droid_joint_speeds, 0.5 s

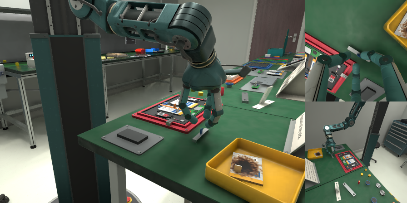R joints -38 19 64 50 -85 86, 330 334 851, -10 13 -99, 59 -79 -17, 26, tips 0 -22 152, 18 11 152, -19 11 152. Torso joints 808. Base. Camera 753 66 1054, -91 28 -31, 30 96 0

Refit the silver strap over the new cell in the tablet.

[0.00, 0.05, -0.24, 0.03, 0.13, -0.16, 0.82, 0.000, 0.000, 0.000, 0.000, 0.000, 0.000, 0.000, 0.000, 0.000, 0.000, 0.000, 0.000, 0.000]
